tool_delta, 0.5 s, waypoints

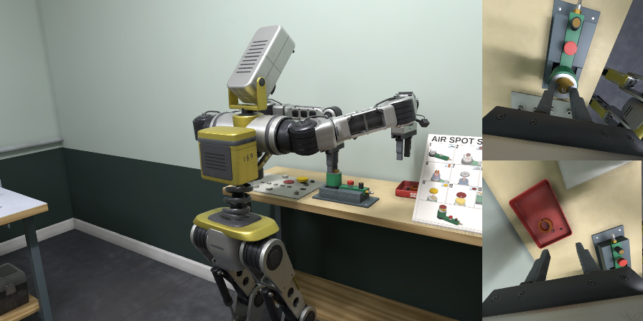R 594 383 1514, 0 100 0, -73 0 -69, 50. L 330 424 1538, 0 100 0, -63 0 -77, 30. Base. Camera 536, -1 23 97, 100 6 0

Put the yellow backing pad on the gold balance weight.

R500500500500500501500 L496498475500501501500 B500500500
